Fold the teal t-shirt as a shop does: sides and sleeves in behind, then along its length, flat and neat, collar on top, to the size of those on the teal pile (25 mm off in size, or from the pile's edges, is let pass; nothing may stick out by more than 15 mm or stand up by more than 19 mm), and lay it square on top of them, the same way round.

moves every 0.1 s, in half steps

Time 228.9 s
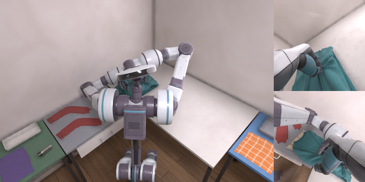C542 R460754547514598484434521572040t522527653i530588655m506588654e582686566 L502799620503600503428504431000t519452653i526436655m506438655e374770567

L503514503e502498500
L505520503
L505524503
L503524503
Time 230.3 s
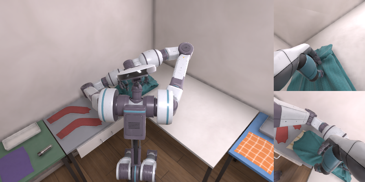C542 R460754547514598484434521572040t522527653i530588655m506588654e582685566 L503805621503600503428504431034t521469653i529415655m506415655e375772566

Lt500517499i501490500m500492499
Lt500511499
Li500497500
Lt500503500
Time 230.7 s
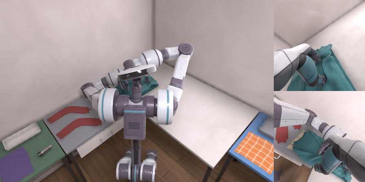C542 R460754547514598484434521572040t522527653i530588655m506588654e582685566 L503805621503600503428504431058t521484652i530406655m506407654e375772566

Lt500496501i500501500m500501500
Lt500488501i500505500m500502500
Lt501482499i500509499m500504499
Lt501483498i500510498m500505499
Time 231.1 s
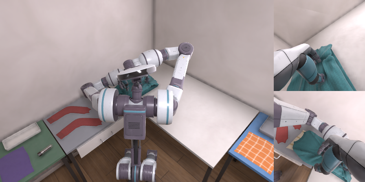C542 R460754546514598484434521572040t522527653i530588655m506588654e582685566 L503805621503600503428504431044t522474653i530411654m506409654e375772566

Lt501491499i500506499m500505500
Lt500498500
Lt499502501i500500501
Lt499503501m500502500
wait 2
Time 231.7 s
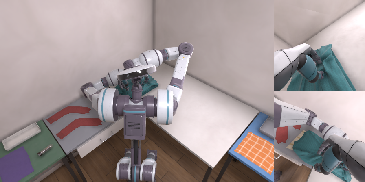C542 R460754547514598484434521572040t522527653i530588655m506588654e582685566 L503805621503600503428504431032t522467652i530416654m506415654e375773566

hold
L500492500t500502501
L502484500
L501476502i500499501
L503474503t500504500i500495501m500496501
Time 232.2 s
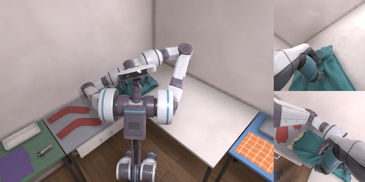C542 R460754547514598484434521572040t522527653i530588655m506588654e582685566 L503802621503600503428504431034t521470653i530416654m506415654e375771567

L511472505498504500500t500507500i500492500m500492501
L519474507498508500500t500507500i500492500
L533476510500514500500
L542482514500520500500
